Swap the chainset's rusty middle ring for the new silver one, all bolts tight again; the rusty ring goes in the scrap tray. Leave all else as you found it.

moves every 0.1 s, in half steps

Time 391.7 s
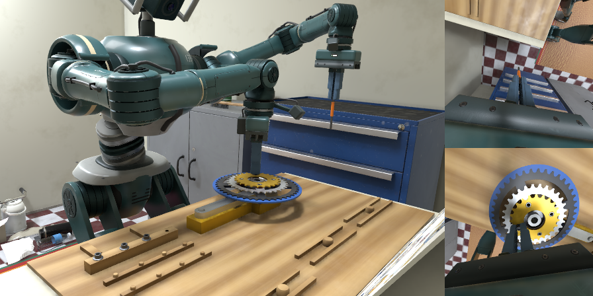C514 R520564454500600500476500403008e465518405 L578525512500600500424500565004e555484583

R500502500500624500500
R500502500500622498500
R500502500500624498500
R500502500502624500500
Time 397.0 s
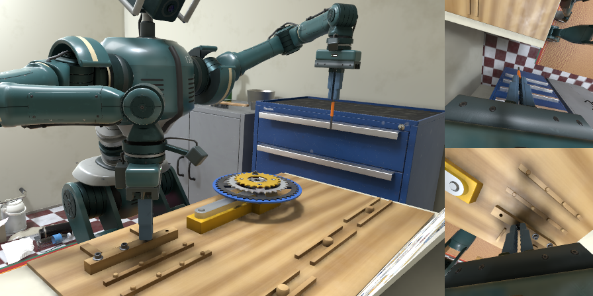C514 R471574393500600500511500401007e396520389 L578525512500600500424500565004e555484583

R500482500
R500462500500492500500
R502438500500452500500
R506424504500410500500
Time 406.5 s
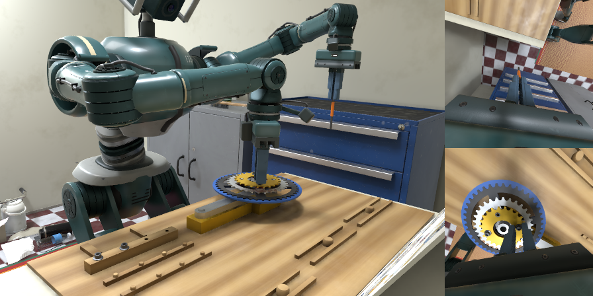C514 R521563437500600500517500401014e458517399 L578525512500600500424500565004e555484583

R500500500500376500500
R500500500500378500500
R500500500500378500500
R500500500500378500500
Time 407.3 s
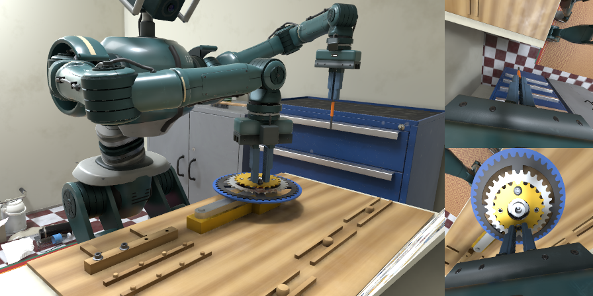C514 R521563437500600500593500536014e457517399 L578525512500600500424500565004e555484583

R500500500498378500500
R500500500498376500500
R500500500500378502500
R500500500500378502500
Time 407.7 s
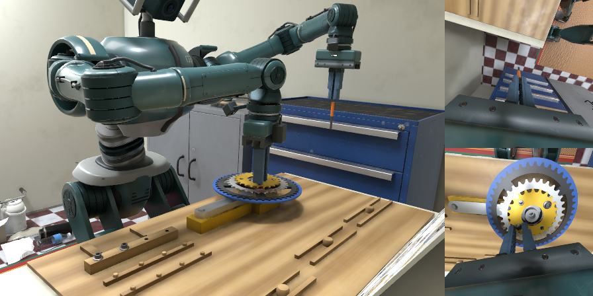C514 R521563437500600500531500595014e457516399 L578525512500600500424500565004e555484583

R500500500500378500500
R498500500500386500500
R498500500500426500500
R500500500
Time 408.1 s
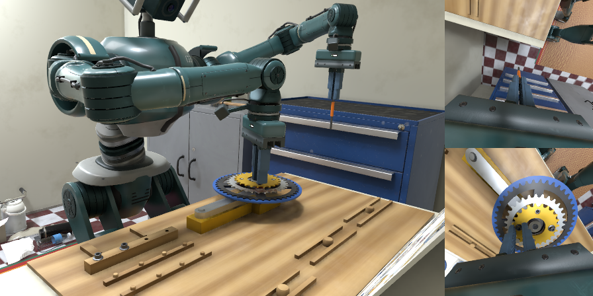C514 R521563437500600500467500594014e457516399 L578525512500600500424500565004e555484583

R502500500500496500500
hold
R500500500500508500493
R500500500500550500500
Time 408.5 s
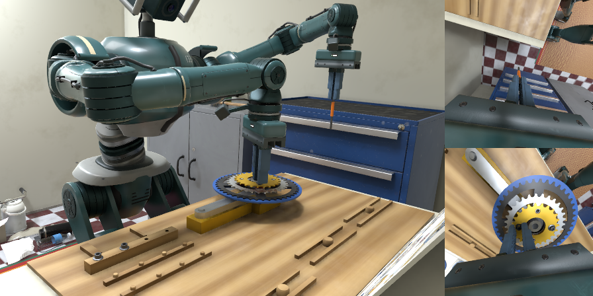C514 R521563437500600500472500596010e457516399 L578525512500600500424500565004e555484583

R500500500500594500500
R500502500500618500500
R500502500500624500500
R500502500500624500500
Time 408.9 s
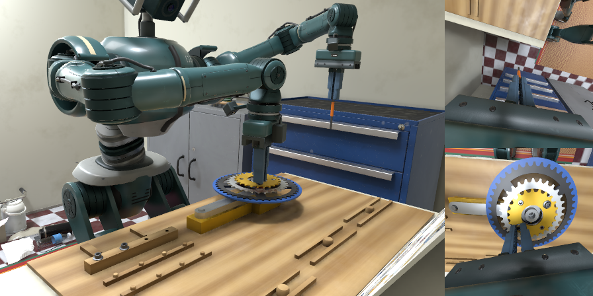C514 R521563437500600500553500585009e457516399 L578525512500600500424500565004e555484583

R500502500500624500500
R500502500500624500500
R500502500500624500500
R500502500500624500500
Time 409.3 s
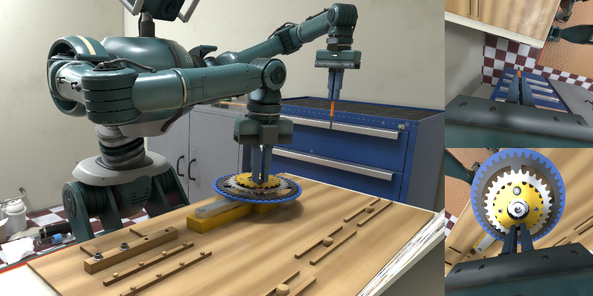C514 R521563437500600500599500512009e457517399 L578525512500600500424500565004e555484583

R500502500500624500500
R500502500500624498500
R500502500500624498500
R500502500500624500500
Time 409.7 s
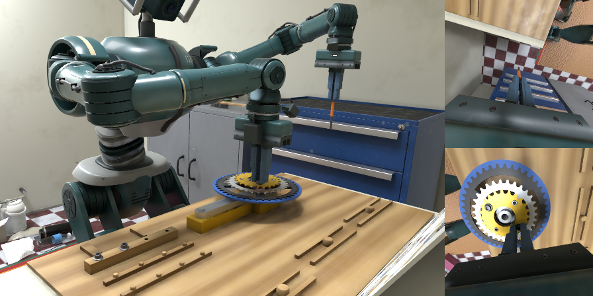C514 R521563437500600500571500430009e457517399 L578525512500600500424500565004e555484583

R500502500500622500500
R500502500500624500500
R500502500500624500500e500498500
R500502500500624500500
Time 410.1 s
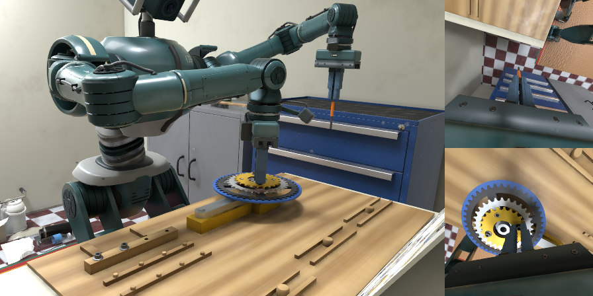C514 R521563437500600500502500400009e457518399 L578525512500600500424500565004e555484583

R500502500500624498500
R500502500500624498500
R500502500500624500500
R500502500500624500500
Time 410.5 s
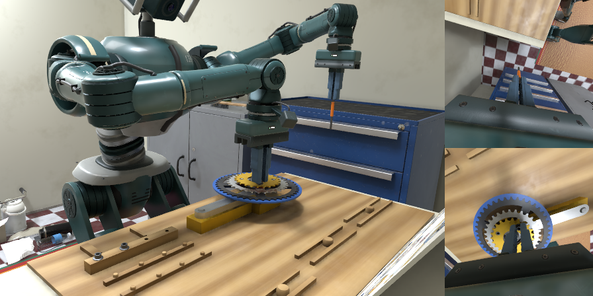C514 R521563437500600500416500445009e457518399 L578525512500600500424500565004e555484583

R500502500500624500500
R500502500500624500500
R500502500502624500500
R500502500502624500500
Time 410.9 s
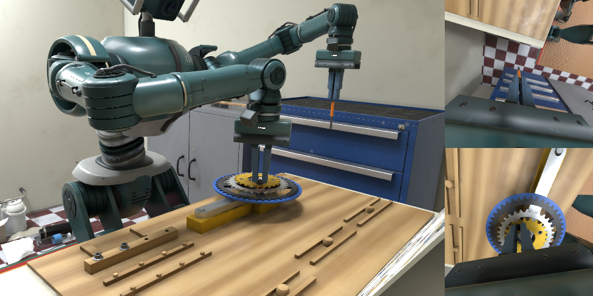C514 R521563437500600500405500531009e458519399 L578525512500600500424500565004e555484583

R500502500500616500500
R500502500500574500500
R500502500500528500500
hold
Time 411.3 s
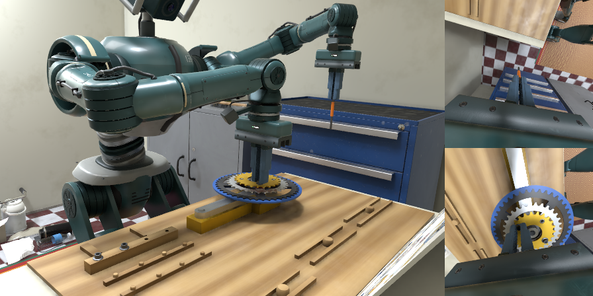C514 R521563437500600500428500569009e458520399 L578525512500600500424500565004e555484583

hold
R500502500500494500506
R500502500500480500500
R500500500500440500500
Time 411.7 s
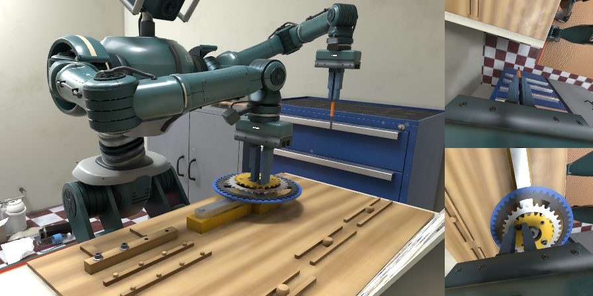C514 R521564437500600500421500561015e458520399 L578525512500600500424500565004e555484583

R500498500500402500500
R500500500500382500500
R500500498500378500500
R500500498500378500500
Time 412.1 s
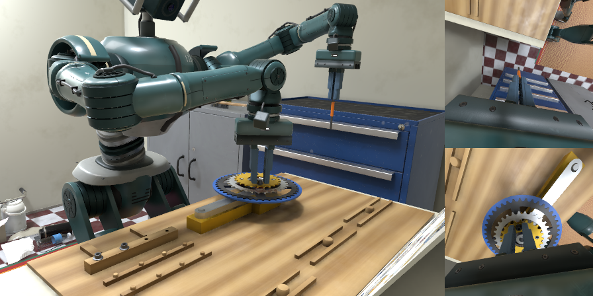C514 R521564437500600500402500482015e457519399 L578525512500600500424500565004e555484583

R500498500500378500500
R500500500500376500500
R500500500500376500500
R500500500500378500500
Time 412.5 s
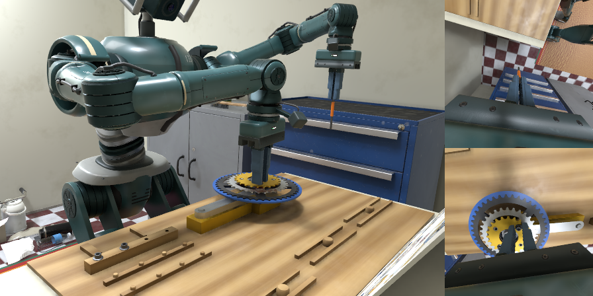C514 R521564437500600500443500418015e457518399 L578525512500600500424500565004e555484583

R500500500500378500500
R500500500500378500500
R500500500500378500500
R500500500500378500500
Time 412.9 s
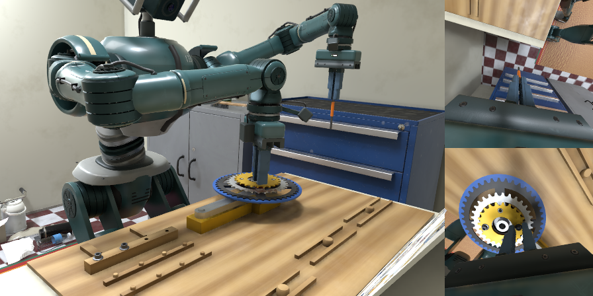C514 R521564437500600500537500407015e457517399 L578525512500600500424500565004e555484583

R500500500500378500500
R500500500500376500500
R500500500500376500500
R500500500500376500500
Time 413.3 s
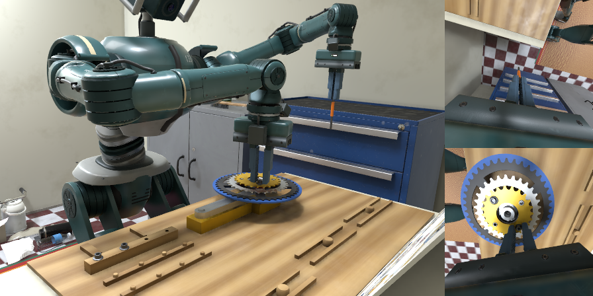C514 R521564437500600500592500460015e457517399 L578525512500600500424500565004e555484583

R500500500500378500500
R500500500500378500500
R500500500500378500500
R500500500500378500500
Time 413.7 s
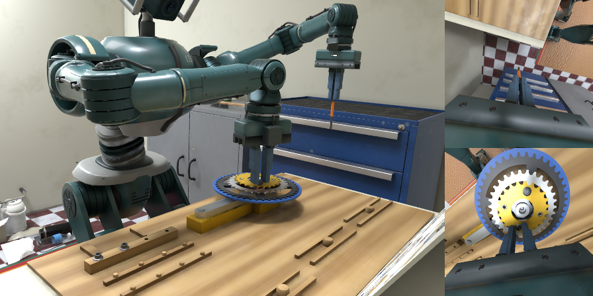C514 R521564437500600500589500546015e457517399 L578525512500600500424500565004e555484583

R500500500500378500500
R500500500500378500500
R500500500498378500500
R500500500498376500500
